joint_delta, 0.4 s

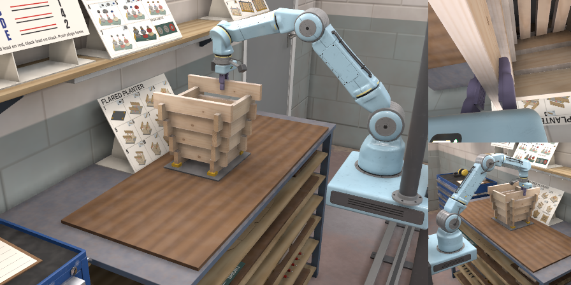R joints -9 37 -6 70 -21 87 -23, 653 53 280, 0 0 -100, 0 100 0, 16. Torso joints 579. Base. Camera -175 1625 795, 44 -81 -39, -88 -48 0

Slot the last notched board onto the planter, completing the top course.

R500504501512507480507484 B500500500
